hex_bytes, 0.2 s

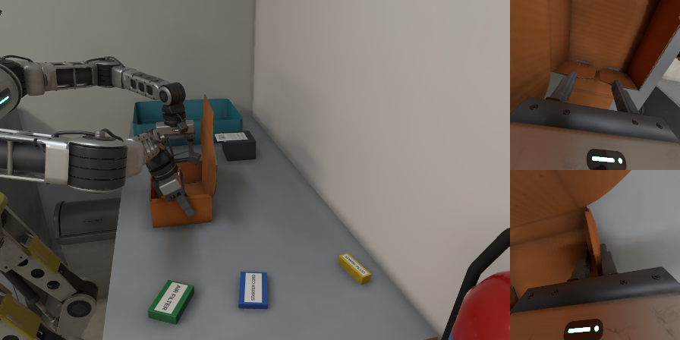R -159 518 830, 41 91 10, 23 0 -97, 20. L -227 475 1050, 3 100 0, -97 3 -23, 66. Base. Camera 562, 1 43 90, 100 -3 0

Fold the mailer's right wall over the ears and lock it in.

7EC83D8377F880D804E87800800800800800800657800800800
